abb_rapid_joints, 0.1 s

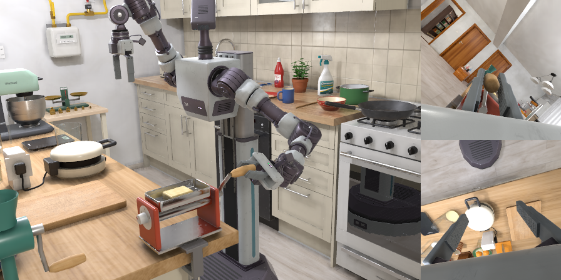R joints 150 -6 -119 75 -78 66 162, 446 27 371, 0 0 -100, 0 100 0, 104. L joints 145 128 -146 88 20 20 -80, 437 707 181, 91 25 34, 2 -83 55, 26. Torso joints 701. Camera 1142 1564 582, -55 -79 -27, -81 58 -4
T_ROB_R: MoveAbsJ [150.4,-5.5,-118.6,75.3,-77.9,66.3,161.8], vmax, fine, tool0;
T_ROB_R: g_MoveTo 104.0;
T_ROB_L: MoveAbsJ [145.3,128.5,-145.5,88.2,20.5,19.5,-80.5], vmax, fine, tool0;
T_ROB_L: g_MoveTo 25.7;
Set_torso [701.1];

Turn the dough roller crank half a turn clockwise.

T_ROB_R: MoveAbsJ [150.4,-5.1,-118.4,75.7,-78.0,66.1,162.0], vmax, fine, tool0;
T_ROB_L: MoveAbsJ [145.4,128.5,-146.1,88.7,21.8,23.9,-89.1], vmax, fine, tool0;
T_ROB_L: g_MoveTo 16.7;
